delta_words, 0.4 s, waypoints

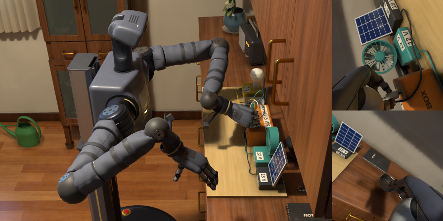R 46 1001 1084, 0 100 0, 99 0 -16, 96, tips 15 -12 123, 21 106 124, 4 106 125, -13 107 122, -28 104 102. L 314 1122 1544, 71 50 50, -55 -4 83, 1, tips 15 -35 124, 16 -58 126, 6 -45 63, -10 -43 56, -22 -42 51. Base. Camera 2130, -2 56 83, 100 4 0

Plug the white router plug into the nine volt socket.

R right 0t500500500 L down 6 away 3 tipaway 0 close 1t503472488i505530485m500500500r500500500l500500500 B500500500
